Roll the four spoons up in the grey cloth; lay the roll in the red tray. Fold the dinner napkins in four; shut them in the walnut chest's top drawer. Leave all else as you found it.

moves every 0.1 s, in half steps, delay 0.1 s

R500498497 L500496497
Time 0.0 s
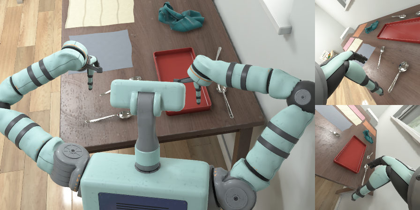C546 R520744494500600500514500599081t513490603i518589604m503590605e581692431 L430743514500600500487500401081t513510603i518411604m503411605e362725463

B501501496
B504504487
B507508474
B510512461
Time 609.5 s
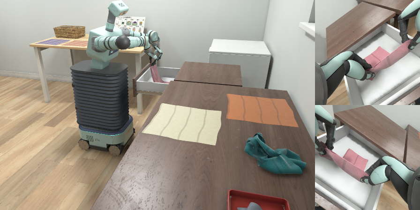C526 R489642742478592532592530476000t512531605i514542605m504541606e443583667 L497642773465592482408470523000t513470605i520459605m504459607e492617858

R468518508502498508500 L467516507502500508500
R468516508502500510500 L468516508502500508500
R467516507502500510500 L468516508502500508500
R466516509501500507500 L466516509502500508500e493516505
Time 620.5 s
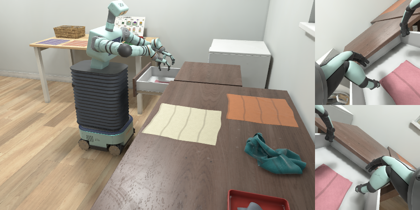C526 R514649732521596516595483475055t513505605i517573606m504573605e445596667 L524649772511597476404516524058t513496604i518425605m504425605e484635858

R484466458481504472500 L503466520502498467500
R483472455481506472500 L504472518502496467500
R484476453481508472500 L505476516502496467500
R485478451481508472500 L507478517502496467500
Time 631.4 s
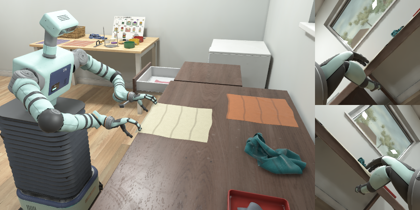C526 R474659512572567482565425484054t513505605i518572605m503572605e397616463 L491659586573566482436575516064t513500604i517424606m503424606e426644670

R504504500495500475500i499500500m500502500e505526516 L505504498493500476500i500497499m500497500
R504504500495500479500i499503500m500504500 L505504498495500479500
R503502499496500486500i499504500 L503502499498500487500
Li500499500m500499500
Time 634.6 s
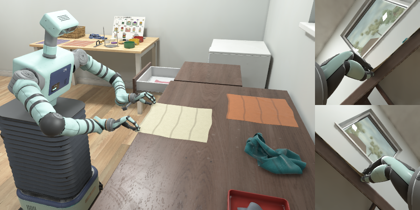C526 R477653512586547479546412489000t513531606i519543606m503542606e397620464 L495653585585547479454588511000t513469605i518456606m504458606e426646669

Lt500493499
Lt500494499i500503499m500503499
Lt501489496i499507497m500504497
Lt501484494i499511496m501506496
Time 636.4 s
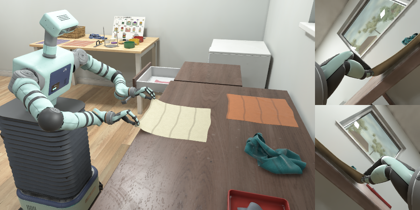C526 R477645512582554480553416487000t511531606i514541605m503542606e398612462 L495644585581555480447584513000t513466605i514458605m504462605e429641669

R495442513502502513500e507464499 L501440507504504514500
R495436518504502514500e508464502 L502438513505504512500
R495434522504502514500e512464507 L506436519503504511500
R493432526502504513500e516464513 L506432523502504513500
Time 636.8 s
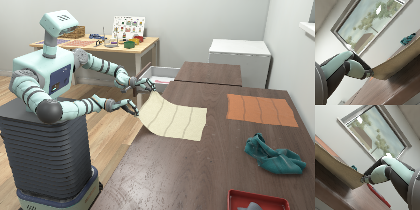C526 R476632515575563480561422484000t511531606i514541605m503542606e399603462 L495632586575563480439578517000t513466605i514458605m504462605e433633672

R491432529503504511500e518468517 L506432526504506514500
R491432534503504511500e523470521 L508430527505506512500
R492434536503504511500e526472528 L507434529503506511500
R491434538503504511500e528472533 L510436532503508511500
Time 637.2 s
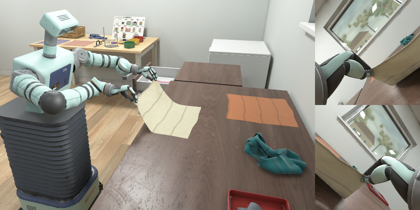C526 R475618522569570480567429480000t511531606i514541605m503542606e403596465 L497618592568570479433571521000t513466605i514458605m504462605e435618678

R488436544503506511500e531472539 L511438535505510512500
R486440547503506511500e533470545 L510438537505510512500
R488440548503506511500 L511438540503508511500
R488440548504506509500 L511438540504508509500
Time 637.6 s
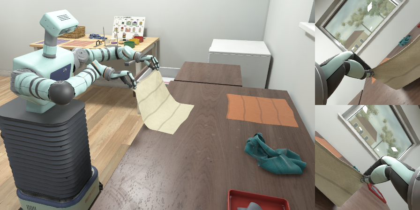C526 R473605531562576479572435476000t511531606i514541605m503542606e409589473 L500605599560576477429564528000t513466605i514458605m504462605e432602685

R488440548504506509500 L511440540504510509500
R488442548504506509500 L511442540504510509500
R487444550502506508500 L511442540502510508500
R485446553502506508500e504426556 L511444540502510508500
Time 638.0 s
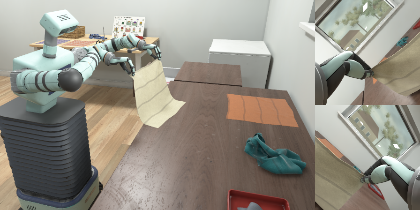C526 R471592542555581479575441470000t511531606i514541605m503542606e415580485 L502593608553581476427558535000t513466605i514458605m504462605e426590690

R484448555502506508500e493410560 L511448540503512506500
R485450558503508506500e486416565 L510450541504512505500
R484452560503508506500e484428568 L509450543506512506500
R487456559505506507500e481440569 L511458542505512507500
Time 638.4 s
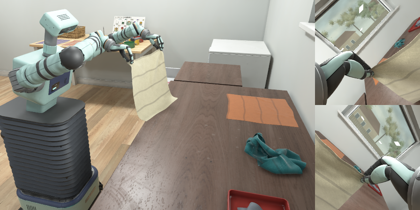C526 R468581555549584478577446465000t511531606i514541605m503542606e414560499 L505581618547584473427554543000t513466605i514458605m504462605e422584692

R487452559506506506500 L514454542503512506500
R485454558504506505500 L511454542504510505500
R485456558503506506500 L510456541504510505500
R487458554503506506500 L509460539504510505500
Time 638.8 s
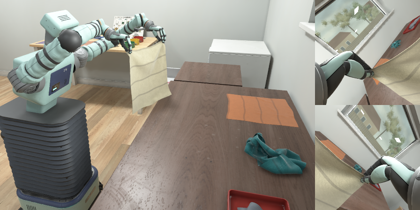C526 R466572568543587478577451459000t511531606i514541605m503542606e409548515 L508572628540587472429549551000t513466605i514458605m504462605e424583690

R489464546503506504500 L508464532504508505500
R490472536502504501500 L506470526503506504500
R492480523502502501500 L504478518504504502500
R492486514 L500486509502504501500
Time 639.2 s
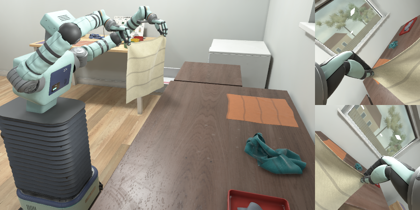C526 R464565579539589477577455455000t511531606i514541605m503542606e405544528 L511565636534589471431545557000t513466605i514458605m504462605e429581686

R494490506 L499492502
R496496500500500500500
R496498498
hold
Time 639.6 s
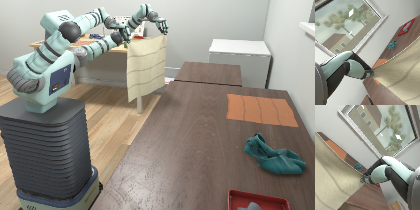C526 R463563581538590478577456454000t511531606i514541605m503542606e404544531 L511563637533590471432544558000t513466605i514458605m504462605e430581685

hold
hold
hold
R496496495 L495494497
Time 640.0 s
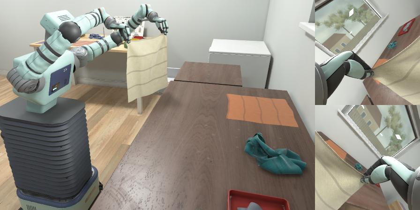C526 R463563581538590478577456454000t511531606i514541605m503542606e404544531 L511563637533590471432544558000t513466605i514458605m504462605e430581685

hold
L496496498
hold
hold
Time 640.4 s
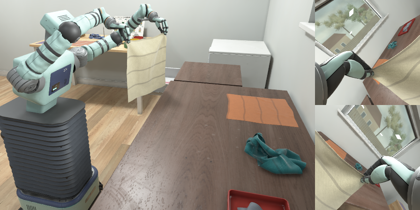C526 R463563581538590478577456454000t511531606i514541605m503542606e404544531 L511563637533590471432544558000t513466605i514458605m504462605e430581685

hold
R496498498
hold
hold
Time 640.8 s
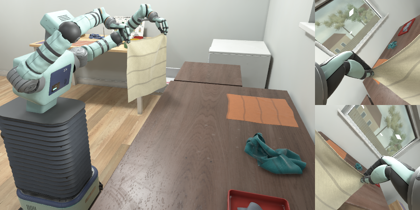C526 R463563581538590478577456454000t511531606i514541605m503542606e404544531 L511563637533590471432544558000t513466605i514458605m504462605e430581685

B500500499
B501503494
B504508486
B506513477
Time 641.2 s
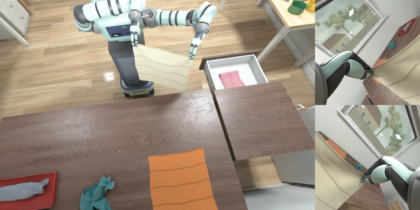C567 R463649401493590456486456411000t511531606i514541605m503542606e395629437 L533649378486590458529544585000t513466605i514458605m504462605e547666471

B508517469
B511521461
B513525453
B514528446
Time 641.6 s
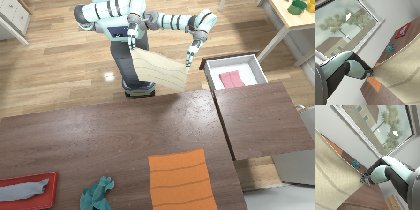C567 R460649395489590457478456413000t511531606i514541605m503542606e395630436 L527649365482590460536544582000t513466605i514458605m504462605e550667456

B516531440
B519534434
B520537429
B521539426
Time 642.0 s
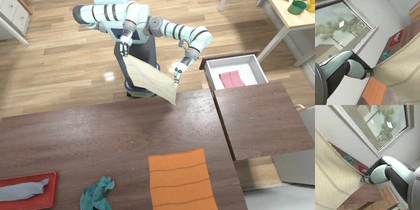C567 R450649383482590460463456418000t511531606i514541605m503542606e394630436 L511649342475590464551544574000t513466605i514458605m504462605e550666427

B522540423
B522541421
B522542420
B523542420
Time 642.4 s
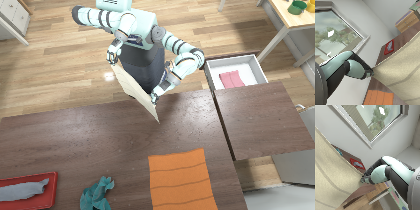C567 R435649370473590465445456429000t511531606i514541605m503542606e393630435 L484649316467590471567544560000t513466605i514458605m504462605e542666390

B523541421
B522540423
B521539425
B520537429
